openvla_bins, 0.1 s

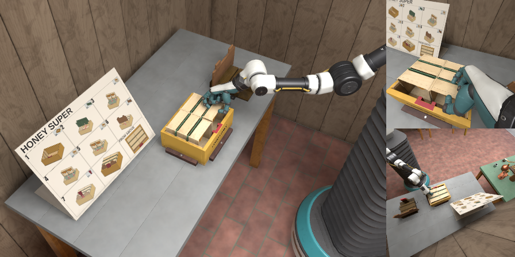R 77 -65 1441, -26 89 38, -87 -38 31, 20, tips 17 23 107, 17 70 108, 7 45 63, -10 43 56, -22 42 51. Base. Camera 1163, 0 -65 -76

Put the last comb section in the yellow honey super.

128 128 128 128 128 128 53 128 126 129 128 130 129 128 128 128 128 128 128 128 128 128 128 128 128
